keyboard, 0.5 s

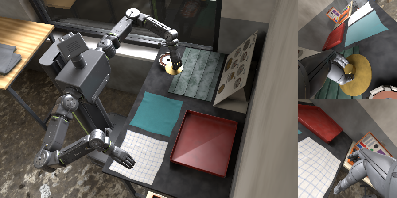R -295 1248 522, 0 100 0, 91 0 -42, 81, tips 13 -10 103, 18 89 104, 3 90 105, -11 90 102, -24 88 86. L -20 1338 1180, 1 100 0, -17 0 99, 24, tips 12 -22 104, 18 -60 106, 3 -57 105, -10 -52 102, -23 -54 92. Base. Camera 1422, -11 81 57, 99 14 0

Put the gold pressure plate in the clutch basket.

L> a26 f4 w77 x15
